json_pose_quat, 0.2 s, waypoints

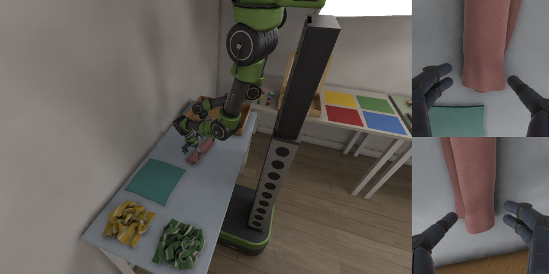R 342 -94 848, 0 0 -100, 98 -19 0, 67, tips 0 -43 145, 12 42 147, -12 41 147. L 377 89 848, 1 0 -100, -98 18 -1, 81, tips 0 50 146, 12 -49 146, -12 -48 146. Base. Camera -20 869 1760, 27 -70 -66, -93 -36 0
{"right": {"position": [0.342, -0.094, 0.848], "rotation": [0.000, -0.770, -0.638, 0.000], "gripper": 0.067, "thumb": [0.000, -0.043, 0.145], "index": [0.012, 0.042, 0.147], "middle": [-0.012, 0.041, 0.147]}, "left": {"position": [0.377, 0.089, 0.848], "rotation": [0.003, -0.639, 0.769, -0.001], "gripper": 0.081, "thumb": [0.000, 0.050, 0.146], "index": [0.012, -0.049, 0.146], "middle": [-0.012, -0.048, 0.146]}, "base": [0.000, 0.000, 0.000]}

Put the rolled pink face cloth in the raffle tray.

{"right": {"position": [0.342, -0.094, 0.828], "rotation": [-0.001, -0.771, -0.637, -0.003], "index": [0.012, 0.041, 0.147]}, "left": {"position": [0.370, 0.090, 0.843], "gripper": 0.082, "middle": [-0.012, -0.049, 0.146]}}
